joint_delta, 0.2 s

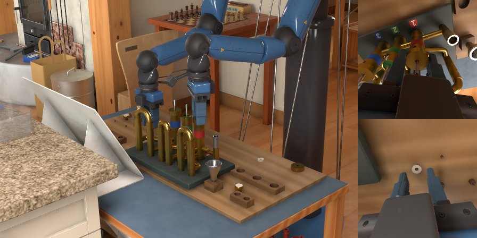R joints -5 13 73 0 -86 3, 508 -181 56, 0 0 -100, 4 -100 0, 35. L joints -12 20 83 0 -103 163, 548 114 169, 0 0 -100, 49 87 0, 39. Torso joints 750. Base. Camera 1667 1336 829, -60 -71 -37, -75 66 -3

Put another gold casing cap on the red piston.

R500500500500500500500 L502499500501500220490 B500500500
